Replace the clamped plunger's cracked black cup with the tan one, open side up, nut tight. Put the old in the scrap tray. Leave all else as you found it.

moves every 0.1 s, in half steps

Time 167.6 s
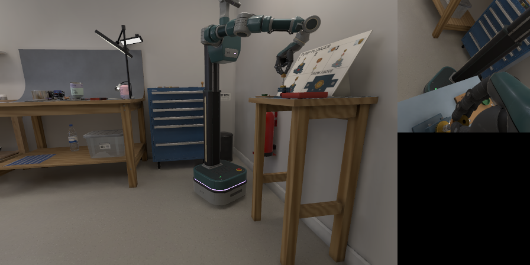C512 R608474494499600499438500579005t517535624i523549624m507562626r490542557l478542551e561410520

R508500512501614496500t496514495i499496499r500501499
R508498512501616496500
R509498511501616496500
R510498509501616496500
R512498508500616494500
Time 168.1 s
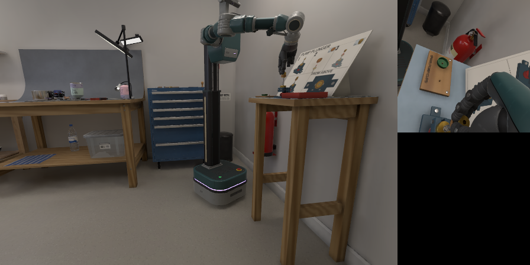C512 R607474496498600500532501595005t517535624i523548624m507561625r490542556l478542551e536412511

R512496505500616494500t495515495i499499499m499490496r500501500
R511496502500618494500
R511496502500610494500e412470497
R510496501500596494500e440442498
R511498499498584496500
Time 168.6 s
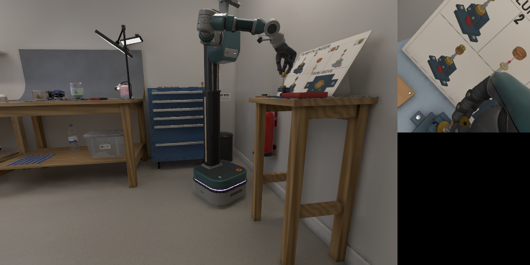C512 R609475497498600500595502531005t516534624i523548623m506561625r490543556l478542551e512406508

R508496500500566497500
R506496500498536496500e504438501
hold
R503496497i500501501m500492497
R503498497500500497500
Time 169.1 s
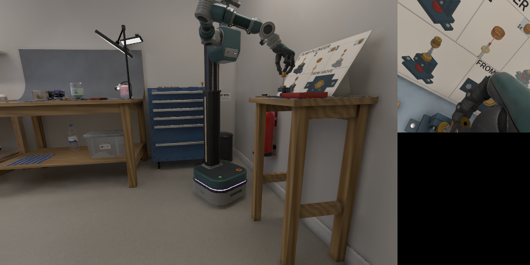C512 R609475497499600500600501501005t515534624i522548623m506561625r490543556l478542551e511394508

hold
hold
Rt497513495m499493497
R503498497499494499500t499505499m500497499
R503498497499470499500t500499500m500501500
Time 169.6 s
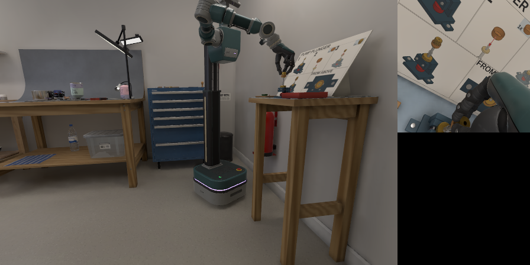C512 R609475497499600501600501504006t516534624i522549624m507561626r490543556l478542551e511395508

R501498496499442499500t500499500i500501500
R501498496499422499500t499498500i500503500m500502500
R501498496499406499500t498498500i500503500m500503500
R503496497499392499500t498496500i500507500m500505500r500499501l500500501
R503496497500382497500t498493499i501515500m500505499r500498503l501498503
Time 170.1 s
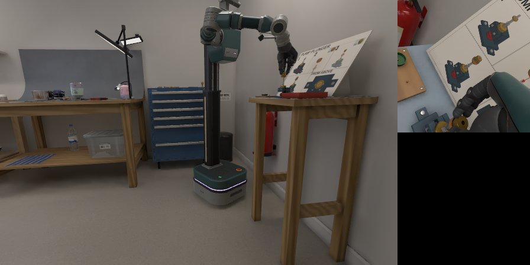C512 R609474496498600500569501572017t516528625i523556625m507566626r490543557l478542551e520406508

R504498498500380497500i501517500m500503500r500499503l501497504
R503498500500380497500i500514500m500501500r500498506l500499503
R500498503499382499500t500501500i500504500r500499505l500499502
R500496503499382499500t500503501i500498501r500500504l500500502
R503496503499382499500i500496501r500500503
